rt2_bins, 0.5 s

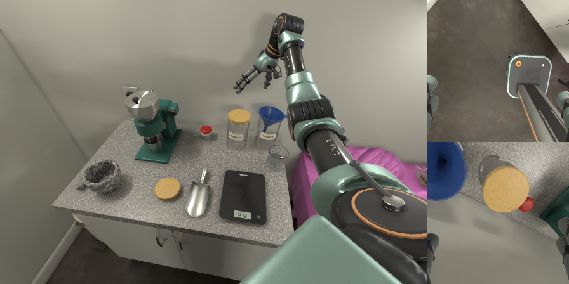R 609 -592 1177, 33 13 -93, 12 98 18, 126, tips 0 -75 146, 12 74 147, -12 74 147. L 314 325 1191, 0 0 -100, 0 -100 0, 126, tips 0 75 145, 12 -74 147, -12 -74 147. Camera 121 -49 1543, 59 -42 -69, -58 -81 0

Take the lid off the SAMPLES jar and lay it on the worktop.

0 138 153 81 120 161 152 0 128 128 128 128 128 128 128 128 128 128 128 128 128 128 128 0 128 128 128 128 128 128 128 128 128
